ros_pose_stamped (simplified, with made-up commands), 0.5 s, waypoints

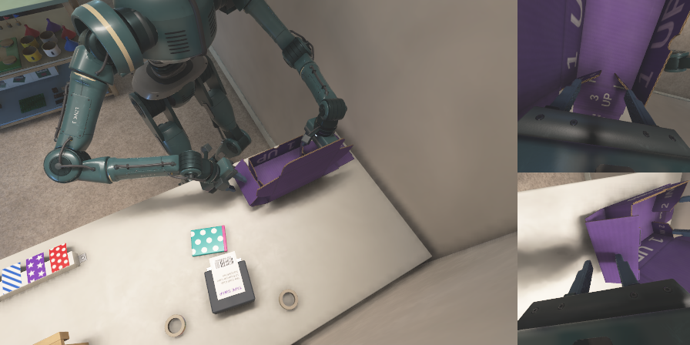R 435 -156 76, 35 48 -80, 27 76 58, 42. L 543 110 84, -2 -10 -99, -94 33 -2, 79. Base. Camera 736 -440 915, -29 38 -88, 74 67 4
right_pose: {position: {x: 0.4350, y: -0.1561, z: 0.0765}, orientation: {x: 0.187, y: 0.930, z: 0.287, w: 0.131}}
right_gripper: {position: 0.0419}
left_pose: {position: {x: 0.5431, y: 0.1098, z: 0.0843}, orientation: {x: 0.576, y: -0.816, z: 0.037, w: 0.036}}
left_gripper: {position: 0.0787}
base: {forward: 0.0000, left: 0.0000, turn_left: 0.000}

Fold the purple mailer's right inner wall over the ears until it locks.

right_pose: {position: {x: 0.4468, y: -0.1223, z: 0.0858}, orientation: {x: 0.186, y: 0.926, z: 0.302, w: 0.132}}
right_gripper: {position: 0.0653}
left_pose: {position: {x: 0.5412, y: 0.1103, z: 0.0713}, orientation: {x: 0.576, y: -0.816, z: 0.028, w: 0.042}}
left_gripper: {position: 0.0793}
base: {forward: 0.0000, left: -0.0001, turn_left: 0.000}
